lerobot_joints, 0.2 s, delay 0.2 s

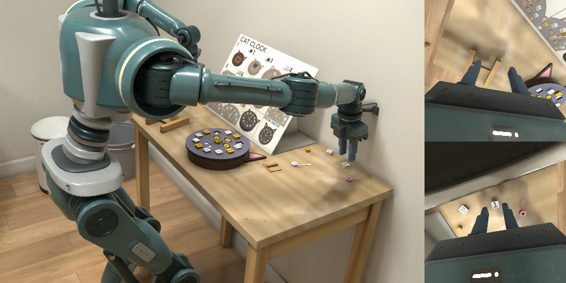R joints 85 30 -102 51 -88 67 -152, 639 -288 829, 16 -1 -99, -11 -99 -1, 31. L joints 103 55 -116 124 -92 74 -88, 367 214 878, -1 0 -100, 42 -91 0, 60. Torso joints 362. Base. Camera -382 -1105 1519, 48 74 -47, 85 -53 4
{"right_j1.pos": 84.7, "right_j2.pos": 30.5, "right_j3.pos": -102.2, "right_j4.pos": 51.3, "right_j5.pos": -88.3, "right_j6.pos": 66.9, "right_j7.pos": -151.9, "right_grip.pos": 28, "left_j1.pos": 103.2, "left_j2.pos": 54.9, "left_j3.pos": -115.8, "left_j4.pos": 123.8, "left_j5.pos": -91.5, "left_j6.pos": 73.5, "left_j7.pos": -87.8, "left_grip.pos": 54, "t1.pos": 362.3, "forward.pos": 0.0, "left.pos": 0.0, "turn_left.pos": 0.0}

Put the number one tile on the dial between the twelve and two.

{"right_j1.pos": 81.9, "right_j2.pos": 28.5, "right_j3.pos": -102.0, "right_j4.pos": 47.3, "right_j5.pos": -88.2, "right_j6.pos": 64.7, "right_j7.pos": -154.2, "right_grip.pos": 28, "left_j1.pos": 103.2, "left_j2.pos": 54.9, "left_j3.pos": -115.8, "left_j4.pos": 123.8, "left_j5.pos": -91.5, "left_j6.pos": 73.5, "left_j7.pos": -87.8, "left_grip.pos": 54, "t1.pos": 362.4, "forward.pos": 0.0, "left.pos": 0.0, "turn_left.pos": 0.0}
